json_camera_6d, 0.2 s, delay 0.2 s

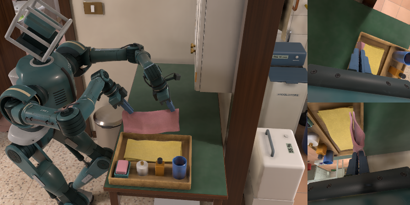R -106 35 1510, 57 66 49, -3 -58 82, 4. L 83 25 1513, 42 72 55, 3 59 -81, 4. Base. Camera 1116, -2 -81 -59
{"right": {"position": [-0.106, 0.035, 1.510], "rotation": [-0.819, 0.484, 0.309, -0.032, -0.576, 0.817], "gripper": 0.004}, "left": {"position": [0.083, 0.025, 1.513], "rotation": [0.906, -0.358, -0.226, 0.033, 0.591, -0.806], "gripper": 0.004}, "base": [0.000, 0.000, 0.000]}

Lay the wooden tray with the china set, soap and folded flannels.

{"right": {"position": [-0.106, 0.035, 1.510], "rotation": [-0.819, 0.483, 0.309, -0.032, -0.576, 0.817], "gripper": 0.006}, "left": {"position": [0.083, 0.025, 1.514], "rotation": [0.906, -0.357, -0.227, 0.029, 0.589, -0.808], "gripper": 0.000}, "base": [-0.017, -0.007, -0.122]}
